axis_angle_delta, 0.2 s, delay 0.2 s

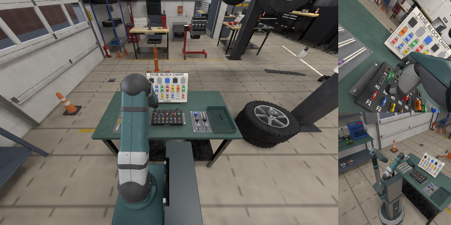R 63 -589 113, 0 0 -100, -2 -100 0, 14, tips 18 26 107, 17 66 108, 7 45 63. Base. Head -90 47. Camera -60 93 817, 0 -69 -73, -100 0 0

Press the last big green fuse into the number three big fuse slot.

rotation: 0.05 0.87 -0.49 0.1; gripper: 0.0; thumb: 0.0 0.5 -0.3; index: 0.1 -0.6 -0.3; middle: 0.0 0.0 0.0
base: -6.4 0.0 -0.2
